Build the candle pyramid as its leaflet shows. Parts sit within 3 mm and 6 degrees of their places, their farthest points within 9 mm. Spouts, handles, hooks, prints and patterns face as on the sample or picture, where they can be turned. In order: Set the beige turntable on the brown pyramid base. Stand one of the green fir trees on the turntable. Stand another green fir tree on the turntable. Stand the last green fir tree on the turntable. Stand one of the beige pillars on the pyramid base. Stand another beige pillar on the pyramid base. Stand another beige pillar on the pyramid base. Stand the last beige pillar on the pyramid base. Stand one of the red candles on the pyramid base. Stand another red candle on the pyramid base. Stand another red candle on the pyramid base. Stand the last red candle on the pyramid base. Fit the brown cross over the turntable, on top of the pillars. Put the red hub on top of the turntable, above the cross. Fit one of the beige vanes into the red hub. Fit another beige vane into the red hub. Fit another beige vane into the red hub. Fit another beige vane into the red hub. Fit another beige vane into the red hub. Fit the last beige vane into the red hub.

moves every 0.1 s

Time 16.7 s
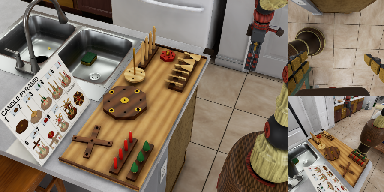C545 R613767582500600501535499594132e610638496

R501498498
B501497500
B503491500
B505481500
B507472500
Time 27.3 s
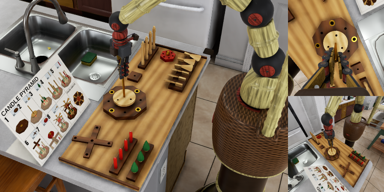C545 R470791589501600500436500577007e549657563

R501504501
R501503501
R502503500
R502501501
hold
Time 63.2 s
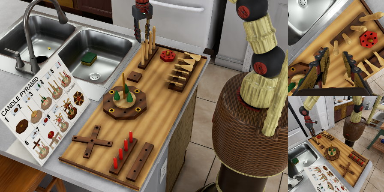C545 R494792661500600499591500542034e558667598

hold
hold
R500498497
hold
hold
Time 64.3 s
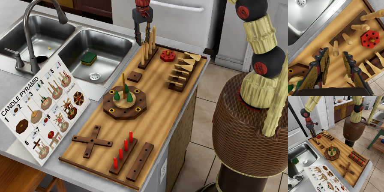C545 R494798660500600499591500542034e556669599

R501522498
R501515498
R501505498501500500500
hold
hold
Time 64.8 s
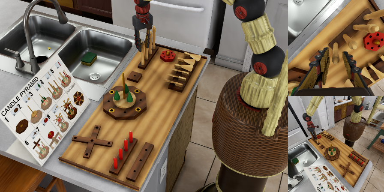C545 R494806660500600500591500542034e555673601

R501498499500500500466
hold
hold
hold
hold
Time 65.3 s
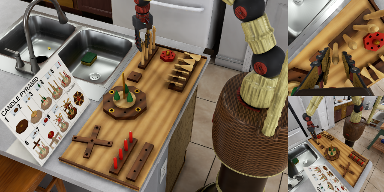C545 R494806660500600500591500542030e555673601

hold
hold
hold
R500497499
R500490498
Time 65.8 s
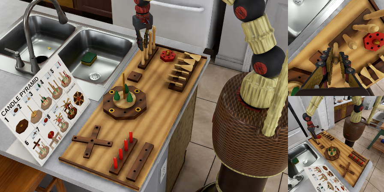C545 R494806660500600500591500542015e554673601

R501483497
R502479491500498500500
R503480483500496500500
R505484469500493500500
R507488457500491500500
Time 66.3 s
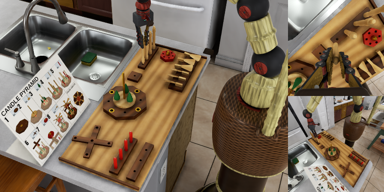C545 R495798655500600500589500546015e558666595

R508492449500490500500
R508493447499489499500
R508494447499489499500
R507494448499489500500
R506494447499489500500
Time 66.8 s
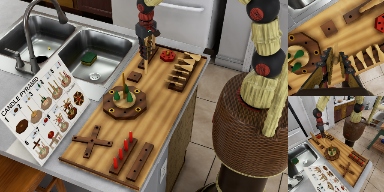C545 R498794625500600501577499564015e562655579

R504494447499489500500
R500494447499489500500
R497494447499489500500
R491494449499489500500
R486494450499489500500
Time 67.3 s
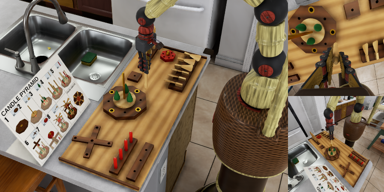C545 R496792597500600501562499579015e564649564

R479494453499489500500
R472494457499490500500
R466495462499490500500
R463498468499489500500
R465506474499490500500
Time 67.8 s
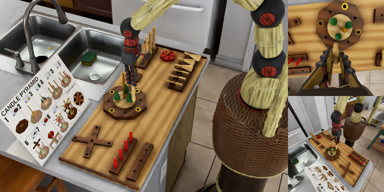C545 R480790574501600501545499589015e556652555

R471513480499491501500
R483516489499493501500
R494515496499496501500
R501508500
hold
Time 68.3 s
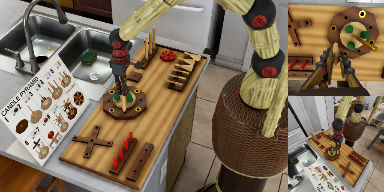C545 R471798568501600500535500594015e548658554

hold
hold
hold
hold
R501499502
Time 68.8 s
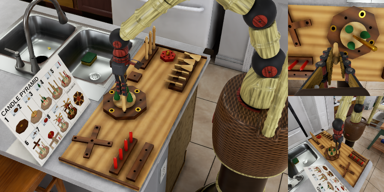C545 R471798568501600500535500594015e548658554

R502499503
hold
hold
hold
R501501501500499500500
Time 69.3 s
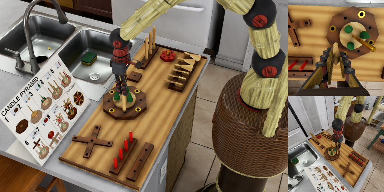C545 R471798569501600500535500594015e548658554

R501504501
R501506501
R501505501
R502505500
R504507500500500499500
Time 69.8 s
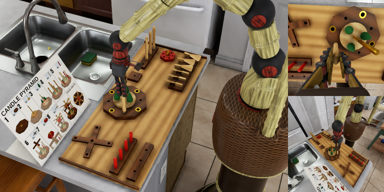C545 R471800569501600500534500594015e546660554

R504511500
R504514500
R504518500
R505520500
R505515500
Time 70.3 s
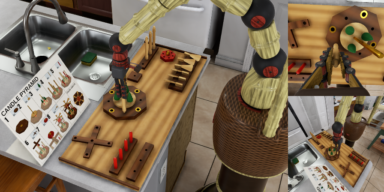C545 R470804569501600500534500594016e544662554

hold
R506506500
R504501500
R503498500
R502497500
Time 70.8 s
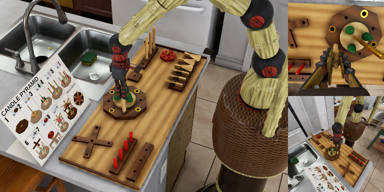C545 R471804569502600500534499594015e544662554

hold
R503497501500500501500
hold
hold
hold
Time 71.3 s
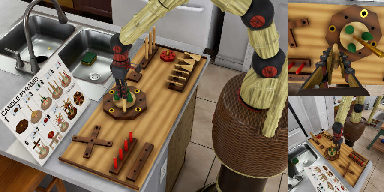C545 R471804569501600500534500594015e545661554

hold
R501493500
R502488500
R502490501
hold
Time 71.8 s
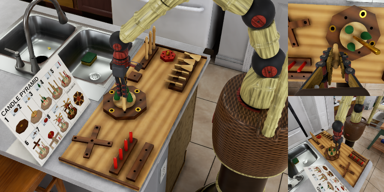C545 R471801569501600500534500594015e546660554

hold
hold
R501502500
R502506500
R502507500
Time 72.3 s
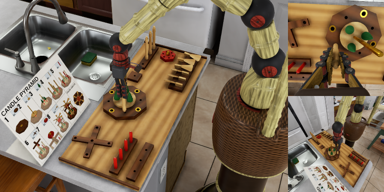C545 R471803569501600500534500594015e545661554

R502506501
R503506501
R503507501
R503508500
R503511500500500499500
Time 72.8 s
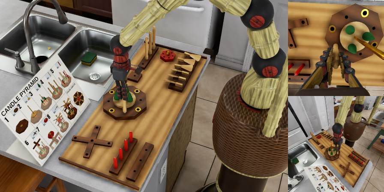C545 R471806569501600500534500594015e544662555

R503512500
R504514500499500499500
R505512500
hold
R504505500
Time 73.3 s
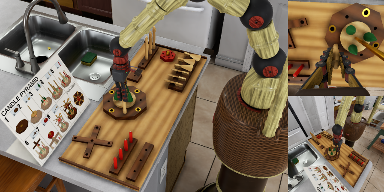C545 R471808569502600499534500594015e542664555

R503501500500500500500
R502499500
R502498500
hold
hold
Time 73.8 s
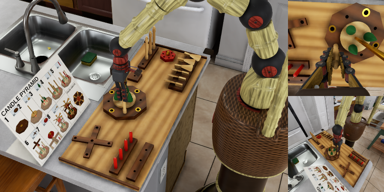C545 R471808569502600500534500594015e543664555

hold
hold
R503497500
hold
hold
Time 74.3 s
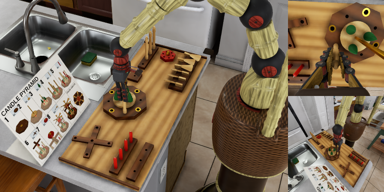C545 R471808569501600500534500594015e543663555

hold
R502497501500501500513
hold
hold
hold
hold
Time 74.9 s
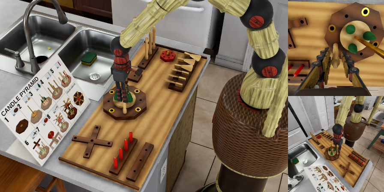C545 R472807569501600500535500594028e543663555

hold
R501494500
R502485500
R502476500500499500500
R502471501500498500500
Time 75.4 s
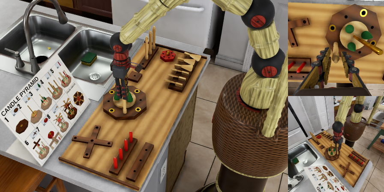C545 R471801569501600500534500594028e546660554

R502465503500496500506
R503457507499494500500
R505455516499492500500
R509460530500490500500
R511473542500490500500
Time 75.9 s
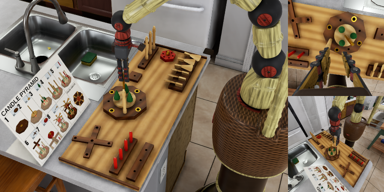C545 R474780578501600500520500598033e556650555

R513488550500490500500
R514500553500490500500
R514503554500490500500
R515504553500490500500
R515505553501490500500
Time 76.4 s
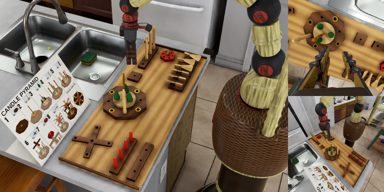C545 R482781606501600499502501600034e559651567

R515505553501490500500
R515505553501490500500
R515505553501490501500
R514505553501489501500
R514505552501490500500
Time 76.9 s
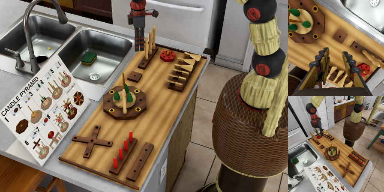C545 R489784635500600499482501598034e560656581

R514505552501490500500
R514505552501490501500
R514505551501490501500
R513506548501491500500
R512508544501491500500
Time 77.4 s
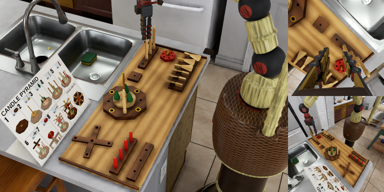C545 R497788663500600499465501594034e560664597

R510509534501493500500
R506509521501495500500
R503507509501497500500
hold
hold
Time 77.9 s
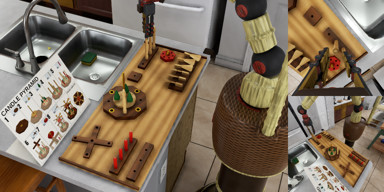C545 R499792672500600499458501591034e560670604

hold
hold
hold
hold
R499499498
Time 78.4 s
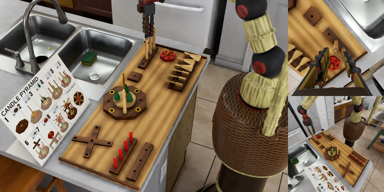C545 R499792672500600499458501591034e560670604

R499498497
hold
hold
hold
R501506498
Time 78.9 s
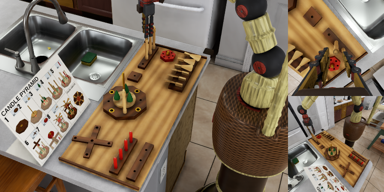C545 R499793672500600500458500591034e560670603

R500514497500500501500
R500522497
R500524499
R501522499
R501514499
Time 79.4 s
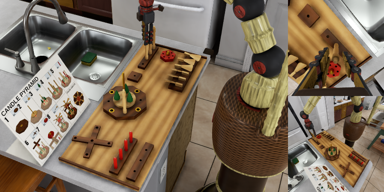C545 R499804671500600499458501591034e557675606

R502506498
hold
R501498498
R500498498500500500466
hold
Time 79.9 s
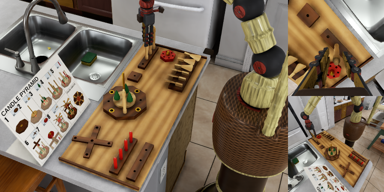C545 R499806671500600499458501591034e557676607

hold
R501498499
hold
hold
hold
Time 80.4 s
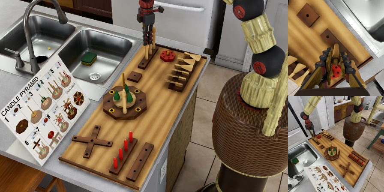C545 R499806671500600499458501591016e557676607

hold
hold
hold
R501497498
R501489498
R500481497
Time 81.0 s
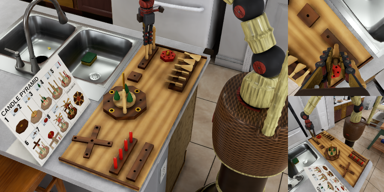C545 R499805671500600499458501591016e557676606

R497478492501502500500
R493481482500505500500
R485485469500508500500
R479489459500510499500
R475491453500512499500
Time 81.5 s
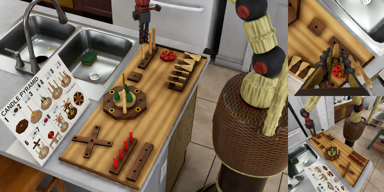C545 R492796660500600500468500595016e556669598

R475492451500512500500
R475493451499512500500
R476493451499512500500
R475493451499512500500
R475493451500512501500
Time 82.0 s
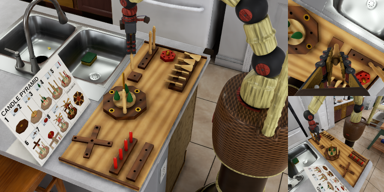C545 R478793634500600500491500600016e550665585

R475493451500512501500
R475493451499512500500
R475494452499512500500
R475494453499512500500
R476495453500512500500
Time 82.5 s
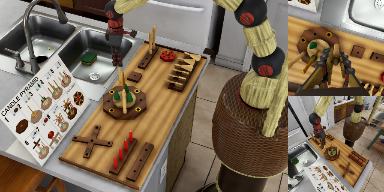C545 R463791608500600500514500599016e544664572

R477497454500512501500
R479504458499511501500
R483511466499510501500
R490516479499507500500
R496514491499505500500
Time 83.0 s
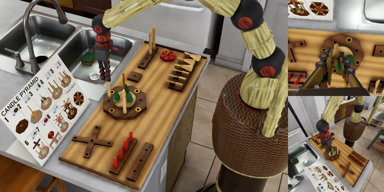C545 R451795587500600500532500595016e537668563

R500508499
hold
hold
hold
hold
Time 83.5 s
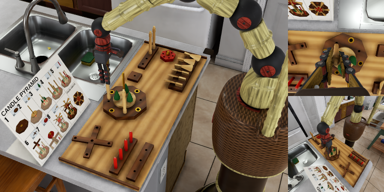C545 R451797587500600499535501594016e536669563

hold
R501498502
R502498503
hold
hold
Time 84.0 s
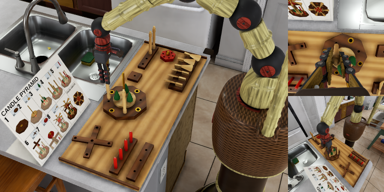C545 R451797587500600499534501594016e536669563

hold
R501501501500500502500
R501504501
R502504501500500502500
R501502501
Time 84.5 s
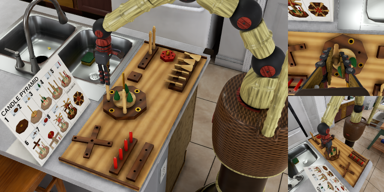C545 R451799588498600499534501594016e536670564

R502502501
R502503501
R502505500
R502506500500500499500
R503507500
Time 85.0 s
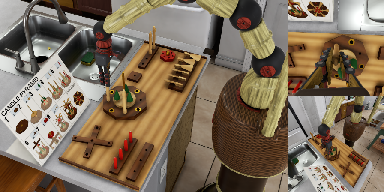C545 R451802588498600500534501594016e535671564

R504510500
R504511500
R504513500
R504512500
hold
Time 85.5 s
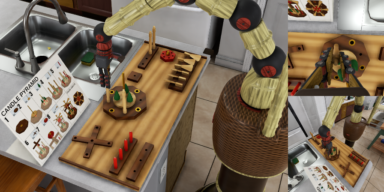C545 R451804588498600500534501594016e534673564

R504504500
R503501500
R502498501500500500500
R502497501
hold
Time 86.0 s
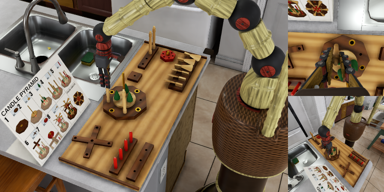C545 R451804588498600500534501594015e534672564

R502497500500500501500
hold
hold
R502497501500500500512
hold
hold
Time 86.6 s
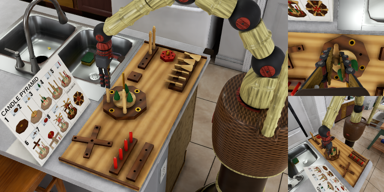C545 R451804588498600500534501594015e535672564

hold
hold
hold
R501497500
R501489500
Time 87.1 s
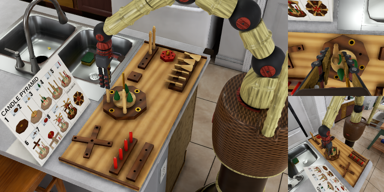C545 R451804588498600500535501594028e535672564

R502480501500500500506
R502472502500499500500
R504469505500497500500
R511470518499494500500
R518475532499492500500
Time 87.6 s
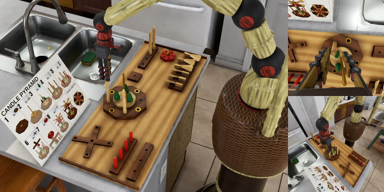C545 R453790591498600500530501595034e540665564

R524485543500490500500
R527493549500489500500
R528498550500489499500
R527499549501489499500
R527500549501489500500
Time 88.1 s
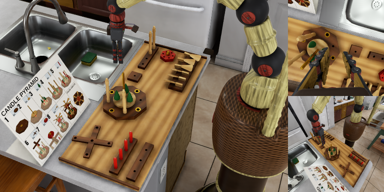C545 R467787616498600499510501599034e548662575

R528499549501489500500
R528499550501489500500
R527499550501489500500
R527500549501489500500
R527500548501489499500
